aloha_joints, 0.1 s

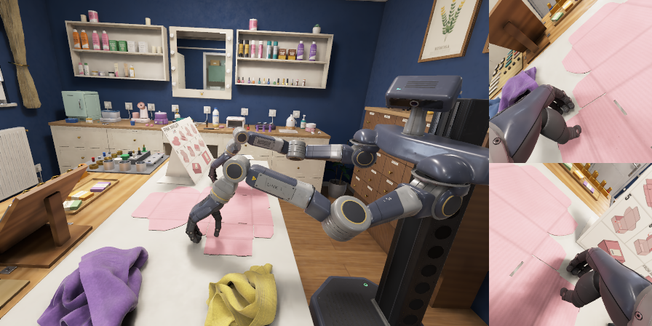R joints 14 89 -60 31 56 -76 13, 731 -196 823, -14 0 -99, 99 1 -14, 36, tips 15 22 124, 21 72 125, 4 72 125, -12 73 122, -28 75 109. L joints 15 87 -55 34 51 -78 13, 726 214 822, -14 0 -99, -99 -1 14, 36, tips 15 -21 125, 21 -72 125, 4 -72 126, -12 -73 122, -28 -75 109. Torso joints 360. Base. Camera 625 804 1251, 0 -95 -32, -100 -1 5
[0.269, 1.517, -0.953, 0.585, 0.893, -1.355, 0.228, 0.38, 0.015, -0.021, 0.125, 0.021, -0.072, 0.125, 0.004, -0.072, 0.126, -0.012, -0.073, 0.122, -0.028, -0.075, 0.109, 0.240, 1.551, -1.044, 0.546, 0.985, -1.320, 0.230, 0.37, 0.015, 0.022, 0.124, 0.021, 0.072, 0.125, 0.004, 0.072, 0.125, -0.012, 0.073, 0.122, -0.028, 0.075, 0.109, 0.360, 0.000, 0.000, 0.000]

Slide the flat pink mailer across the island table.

[0.270, 1.508, -0.953, 0.586, 0.890, -1.347, 0.229, 0.38, 0.015, -0.021, 0.125, 0.021, -0.073, 0.125, 0.004, -0.072, 0.126, -0.012, -0.073, 0.122, -0.027, -0.076, 0.109, 0.240, 1.542, -1.045, 0.546, 0.982, -1.311, 0.231, 0.37, 0.015, 0.022, 0.124, 0.021, 0.072, 0.125, 0.004, 0.072, 0.125, -0.012, 0.073, 0.122, -0.027, 0.076, 0.109, 0.360, 0.000, 0.000, 0.000]
